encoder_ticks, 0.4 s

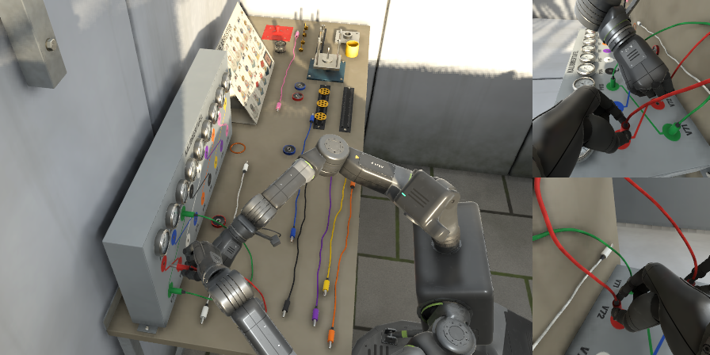R joints 123 10 -95 73 80 -41 -35, 706 91 73, 77 -5 -64, 1 100 -7, 2, tips 14 35 124, 17 59 125, 7 45 63, -10 43 55, -23 42 50. L joints 114 42 -64 77 101 -58 -69, 707 172 187, 76 -10 -64, 1 99 -14, 2, tips 14 -34 125, 17 -59 126, 7 -45 63, -10 -43 56, -22 -42 51. Torso joints 111. Base. Camera 408 823 1182, 12 -70 -71, -99 -16 0
3450,2165,962,2878,2963,1586,1648,2,14,35,124,17,59,125,7,45,63,-10,43,55,-23,42,50,3349,2524,1322,2921,3203,1387,1262,2,14,-34,125,17,-59,126,7,-45,63,-10,-43,56,-22,-42,51,111,0,0,2048

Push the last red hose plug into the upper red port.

3450,2166,962,2880,2960,1588,1650,0,17,46,120,17,47,121,7,45,63,-11,43,56,-21,42,51,3349,2524,1322,2920,3202,1387,1262,0,16,-49,120,18,-45,121,7,-45,63,-10,-43,56,-21,-41,51,111,0,0,2048
